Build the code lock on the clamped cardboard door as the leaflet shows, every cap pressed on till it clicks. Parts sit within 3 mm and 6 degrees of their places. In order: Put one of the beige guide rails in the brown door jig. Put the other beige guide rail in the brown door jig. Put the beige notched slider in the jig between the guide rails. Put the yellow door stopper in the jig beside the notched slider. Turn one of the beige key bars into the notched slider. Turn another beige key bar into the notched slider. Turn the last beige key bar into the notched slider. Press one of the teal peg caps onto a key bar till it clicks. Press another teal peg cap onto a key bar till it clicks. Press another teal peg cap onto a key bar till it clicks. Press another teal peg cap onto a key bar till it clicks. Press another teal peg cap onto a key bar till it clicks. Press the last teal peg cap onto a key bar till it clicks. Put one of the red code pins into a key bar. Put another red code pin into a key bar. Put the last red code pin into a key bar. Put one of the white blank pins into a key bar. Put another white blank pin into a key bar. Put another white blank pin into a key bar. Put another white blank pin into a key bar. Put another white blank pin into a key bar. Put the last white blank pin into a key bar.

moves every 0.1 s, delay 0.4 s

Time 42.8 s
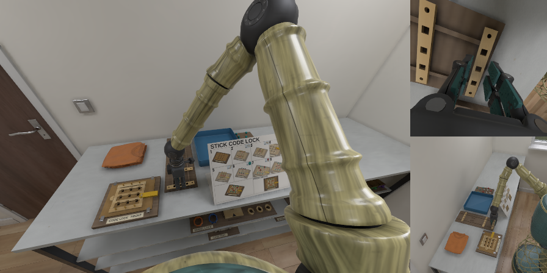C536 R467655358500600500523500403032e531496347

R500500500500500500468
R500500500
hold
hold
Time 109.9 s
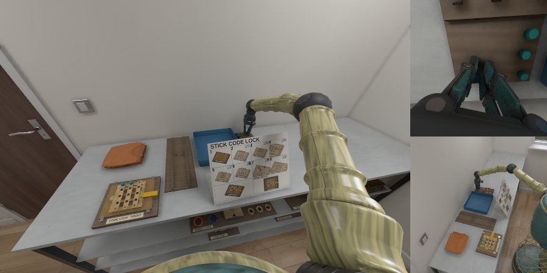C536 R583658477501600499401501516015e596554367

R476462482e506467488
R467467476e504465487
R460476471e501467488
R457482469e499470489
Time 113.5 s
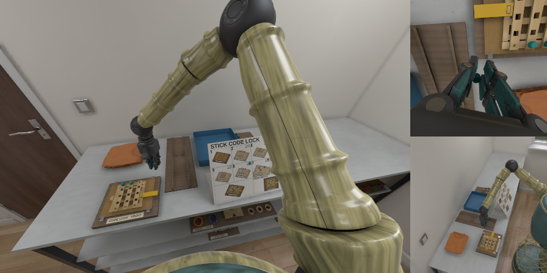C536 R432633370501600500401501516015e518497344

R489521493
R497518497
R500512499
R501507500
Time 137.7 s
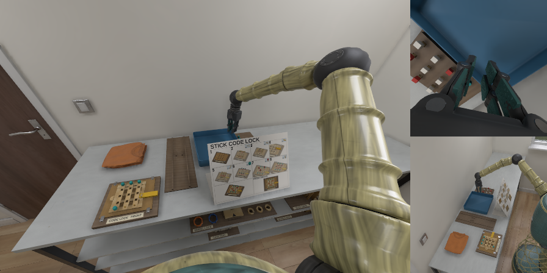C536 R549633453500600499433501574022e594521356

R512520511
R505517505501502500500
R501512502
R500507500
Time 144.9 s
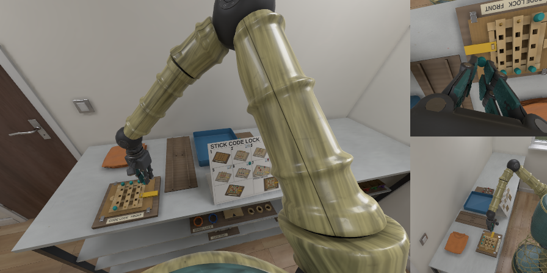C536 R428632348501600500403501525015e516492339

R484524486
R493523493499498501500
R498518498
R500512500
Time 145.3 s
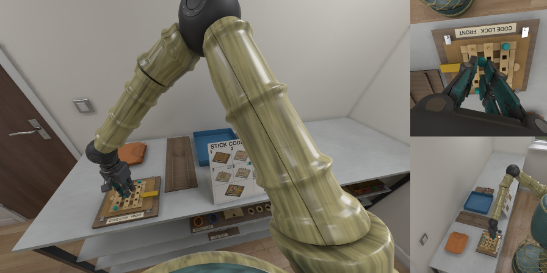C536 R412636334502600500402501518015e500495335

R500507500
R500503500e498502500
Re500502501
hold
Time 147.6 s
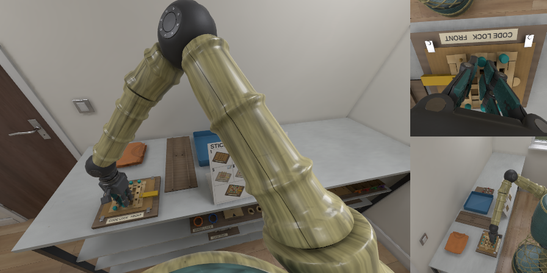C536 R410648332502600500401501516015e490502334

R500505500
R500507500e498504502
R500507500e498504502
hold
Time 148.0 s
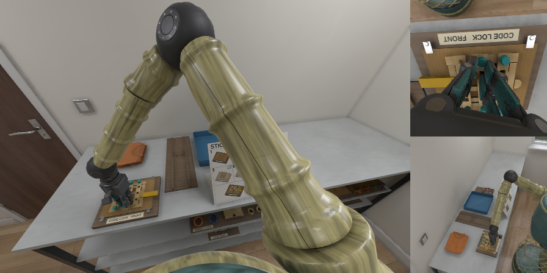C536 R410650332502600500401501516015e489502334

R500507500
hold
hold
hold
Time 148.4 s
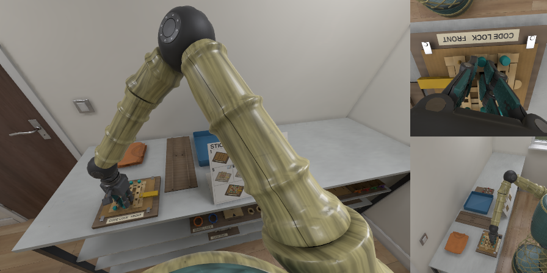C536 R409650332501600500401501516015e489503336

R500503500
R500501500
R500499500
R500497500
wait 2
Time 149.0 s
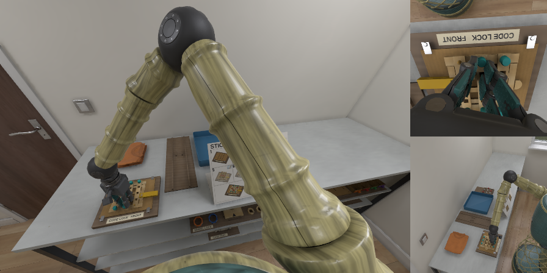C536 R409650332501600500401501516015e489503336

R500497500500500500510
R500497500500500500507
hold
hold
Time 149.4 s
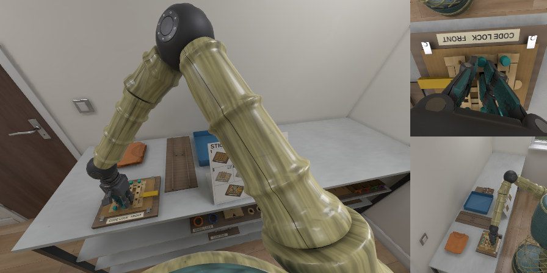C536 R410650332502600501401501516015e489503334

R500500500
hold
hold
hold
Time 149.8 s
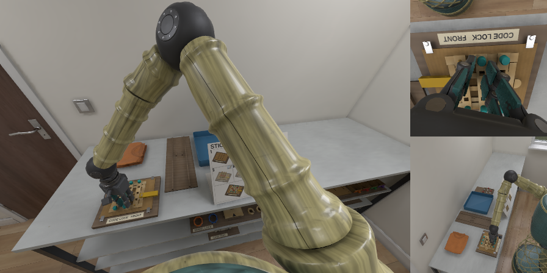C536 R410649332502600501401501516022e489502334

R500492500
R502482501500501500500
R508474506e521486502
R517472513500502500500e530485506
R528476524500503500500e538486509
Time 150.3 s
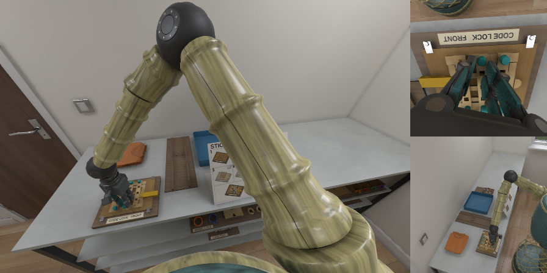C536 R410649332502600501401501516022e489502334

R536481531500503500500
R541489534499503500500
R543494536499503500500e542495514
R544498537500503499500e541498514
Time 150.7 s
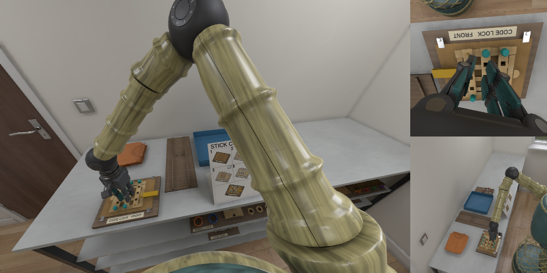C536 R413640335501600501402501518022e497497335

R543499536500503499500e539500513
R542500535500503500500e539501511
R543500536501503500500e538501509
R543500536501503499500e538502508
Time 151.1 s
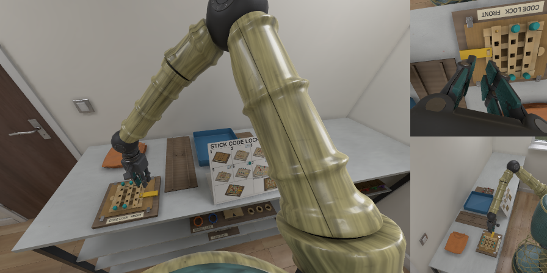C536 R430634349501600500402501522022e516493340

R543499536500503499500e538503508
R543500536500504500500e537504507
R543500536500504500500e537505506
R543500536500504499500e536507505
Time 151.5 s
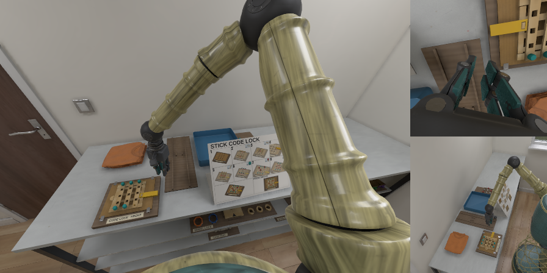C536 R449634365500600500404500527022e533493345

R543499536500503499500e535507504
R543499536501503499500e534508503
R542500535501504500500e533508502
R543500536500504500500e532510502
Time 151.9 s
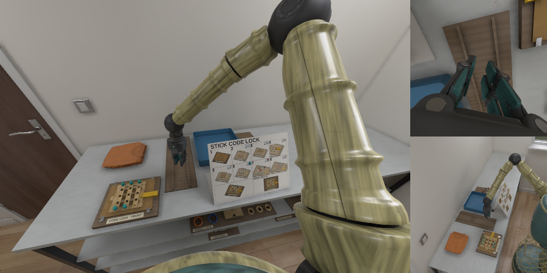C536 R468634380500600500405500532022e551495348

R543500536500503499500e531510502
R543500536501503499500e529511502
R543500536501504500500e528512501
R543500536500504500500e526513501
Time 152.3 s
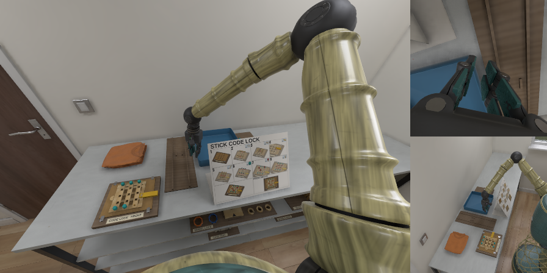C536 R487634396500600500407500537022e567499350

R543500536500503499500e524513502
R543500536500503499500e523513502
R542499536501504500500e521514502
R542499535501504500500e519515502
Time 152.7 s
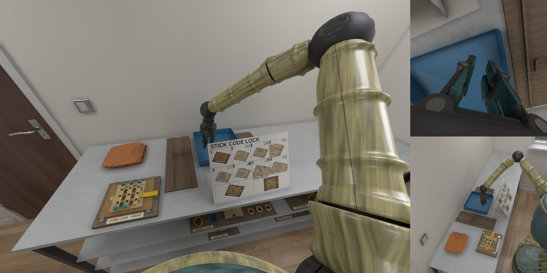C536 R506634411500600500409500541022e580504351

R543500536501503499500e517516503
R543500536500503499500
R543500536500503500500
R543500536501503500500e512518505
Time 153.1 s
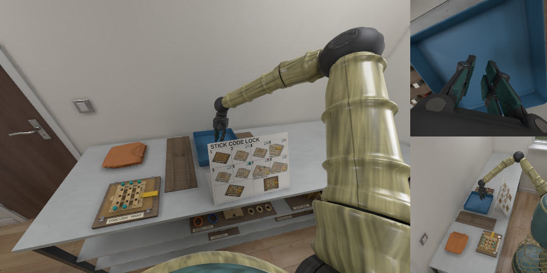C536 R524634427500600499411501546022e591511352

R542501535501503499500e509519506
R541506534501503499500e506521508
R537511532501503500500e504523509
R530516525e501523511
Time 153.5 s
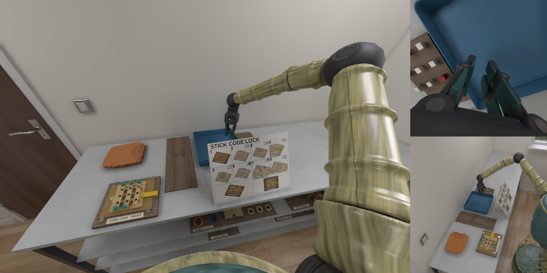C536 R544634443500600499414501550022e598518353

R522519518500502499500e499520509
R513519511501502499500
R505517506
R501512502
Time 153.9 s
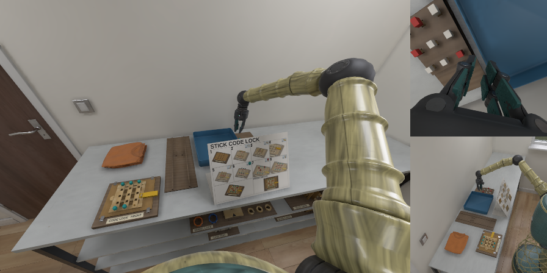C536 R561636458500600499416501554022e601528357

R499507500
R499503499
hold
hold
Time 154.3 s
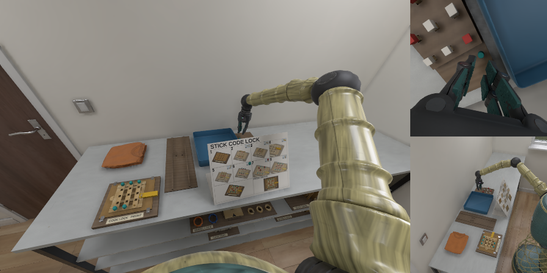C536 R568645463500600499417501556022e600535360

hold
hold
hold
R499499499
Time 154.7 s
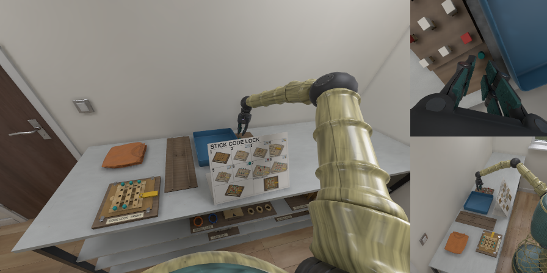C536 R568647463500600499417501556022e600536361

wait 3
R499503500
R500508500
R500513500
R500515500
R499515499
R499514499
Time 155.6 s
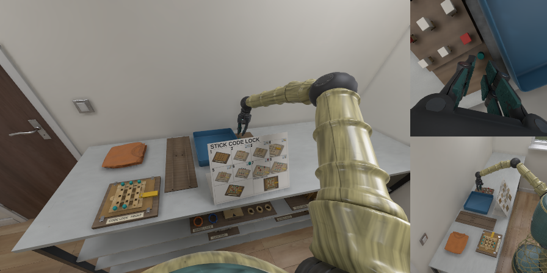C536 R568648463500600500417501556022e600536361

R499511499
R500509500
R500506500e502506501
hold
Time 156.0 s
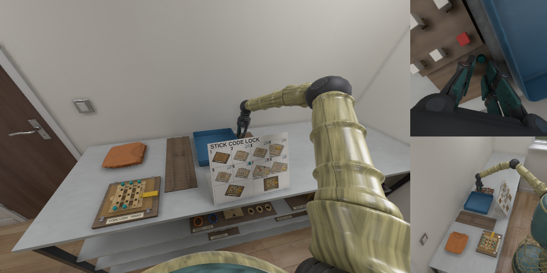C536 R568655463500600499417501556022e599539362

R500500499
R499499499
R499499500500501500478
hold
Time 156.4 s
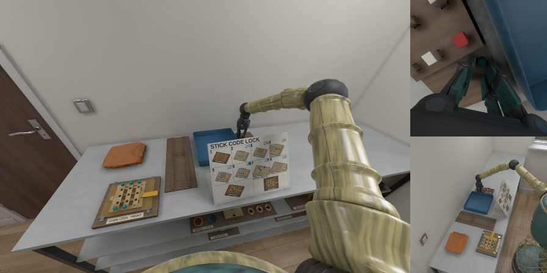C536 R568658463501600499417501556022e599542363

hold
hold
hold
hold
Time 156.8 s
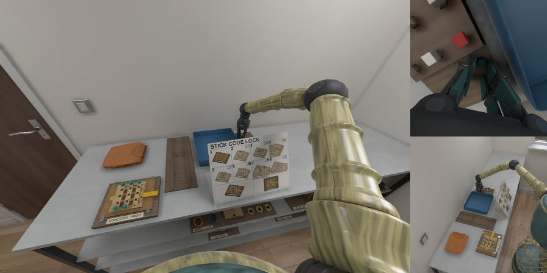C536 R568658463500600499418501557015e599542363

R499491499
R499480499
R496465496500499500500
R492455492e506475488
R484455486e505473487
R477464479
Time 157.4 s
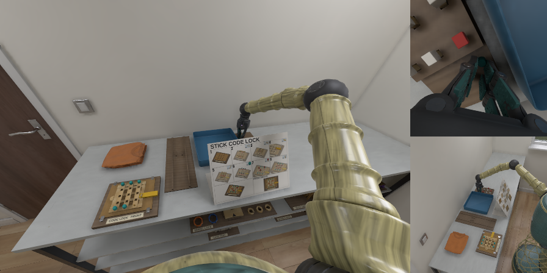C536 R568657463500600499418501557015e599541363

R468478472499499500500
R461488466
R458495463e493478492
R457498462e492481493
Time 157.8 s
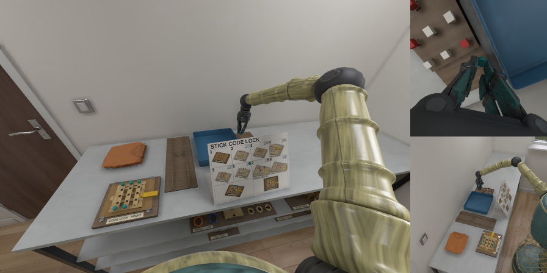C536 R565640460500600500417500556015e601531358

R457500462499499500500e489482494
R457500463e486482495
R457500462500499500500e484482496
R457499462e482483496
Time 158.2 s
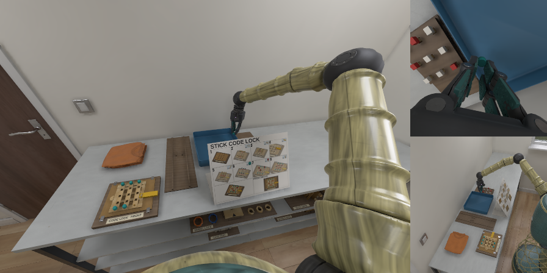C536 R550634447501600500417501555015e599519353

R457499462e480484497
R457500462499499501500e478485497
R457500463e476485497
R457500462e474486498
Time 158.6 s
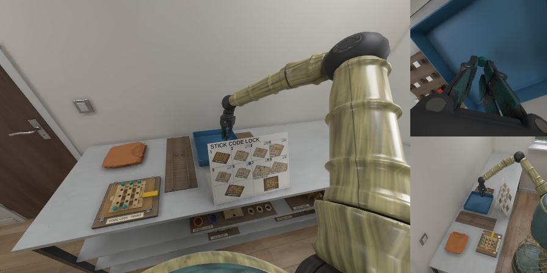C536 R531634431501600500416501554015e593511351

R457499463500499500500e472485498
R458499463e470486497
R458500463e469488496
R458500462e468489496
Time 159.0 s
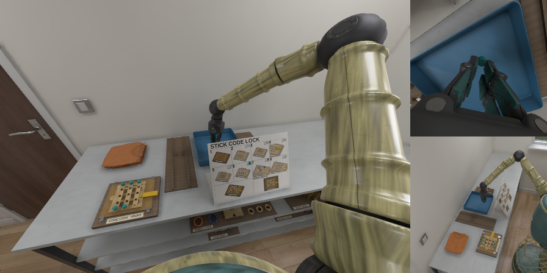C536 R513634414501600500416501554015e583504349

R457500462499499500500e466489496
R457499462e465489495
R457499463500499500500e464490494
R457499462e463491493
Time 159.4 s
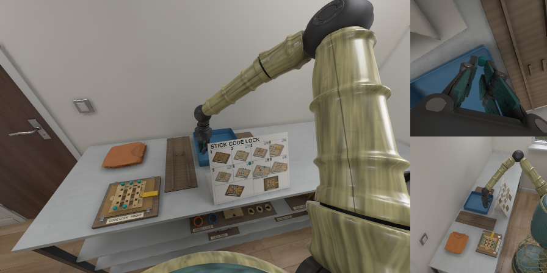C536 R494634398501600500415501553015e569497348

R458500462500499501500e462492492
R458500462e462493491
R457500462e462494491
R458500463500499500500e461496490
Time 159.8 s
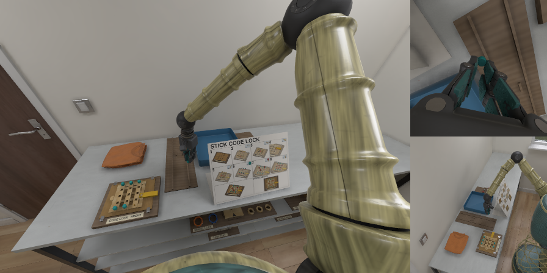C536 R476634382502600500414501552015e553492346

R458500462e461497488
R458500462e462498487
R458500463e462499487
R458500463499499501500
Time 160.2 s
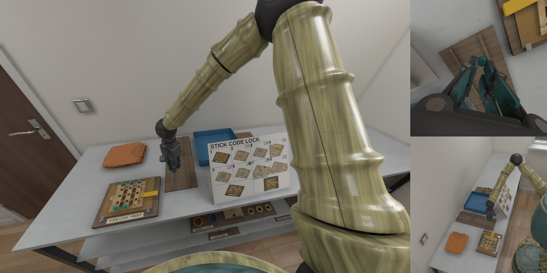C536 R458634366501600501414501551015e536489341

R459503464
R462508467e462505487
R471516474500499500500e466509492
R480521482e471512496
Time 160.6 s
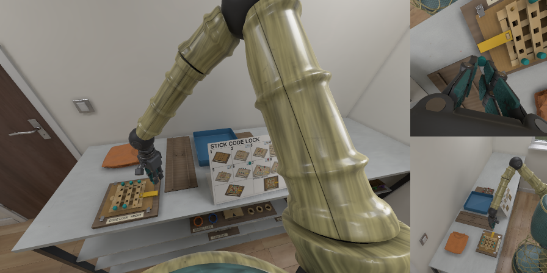C536 R439634350502600501414501550015e518487335

R490522491e480512499
R497519497e487509501
R500513500e493506502
R501507500
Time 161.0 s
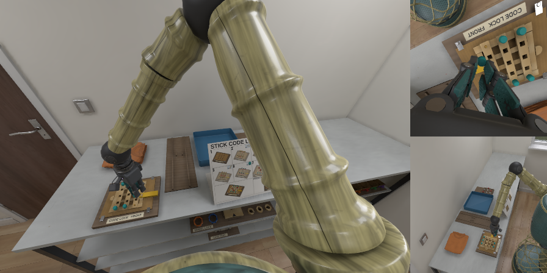C536 R424638336502600501413501549015e501489330

R501503500
R500501500
hold
hold
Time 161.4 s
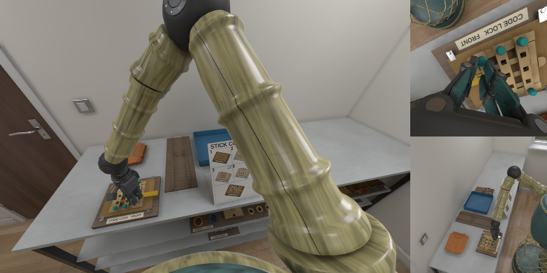C536 R421646333501600501413501549015e494494330

hold
hold
R501500500
hold
hold
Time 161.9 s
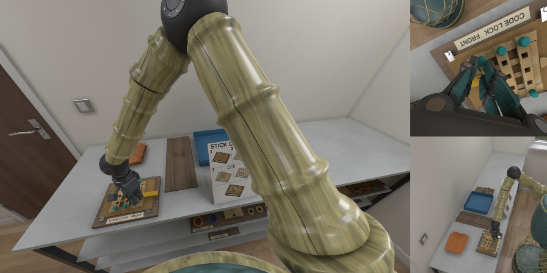C536 R421647333501600501413501549015e494494330

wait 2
R501501500
R501502500
hold
R500502500
R500502500
R499503500
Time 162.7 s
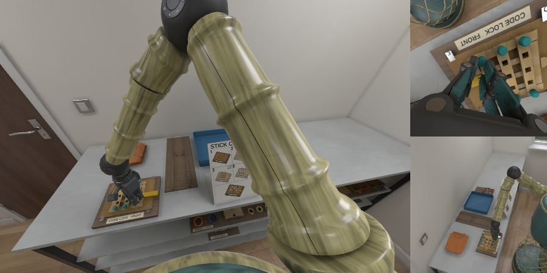C536 R421647334501600501413501549015e494494330

R500504500
R500505500
R500505500
R500506500
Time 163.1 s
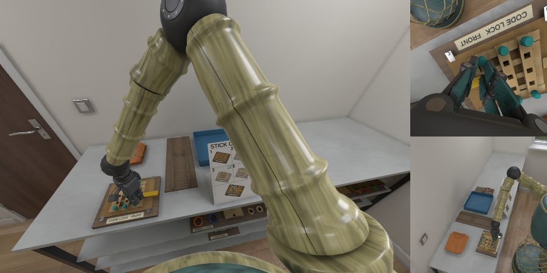C536 R421648334501600501413501549015e493495330

R501507500
R501507500
hold
hold
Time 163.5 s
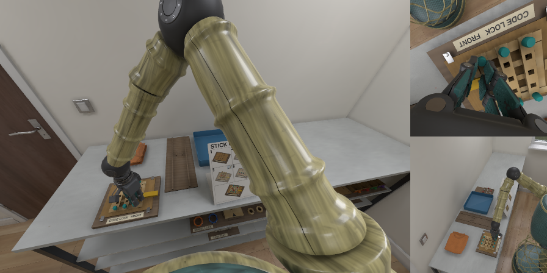C536 R421649334501600500413501549015e492496330

R501504500
R501501500
R501499500
R501497500
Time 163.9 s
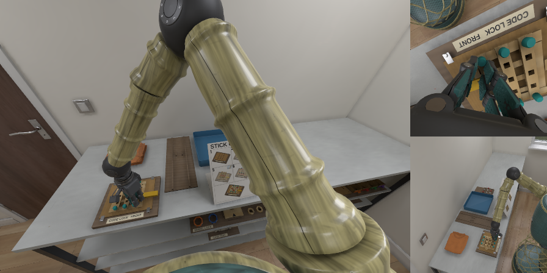C536 R421650334500600500413500549015e492496331

hold
hold
R501497500500500500510
R501497500500500500507
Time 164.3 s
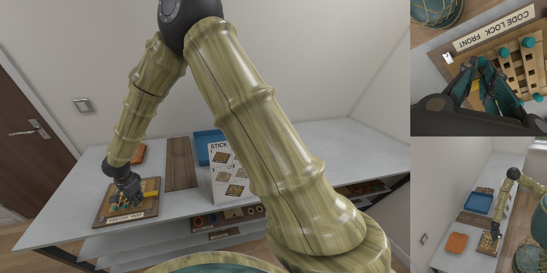C536 R421650333501600500413501549015e492495330

hold
hold
hold
hold
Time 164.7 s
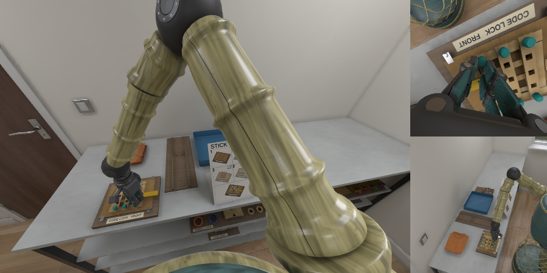C536 R421649333501600501413501549021e492495329

hold
R500491500500499500500e508497503
R501482502500498500500
R506476508500495501500
R514475516500491500500
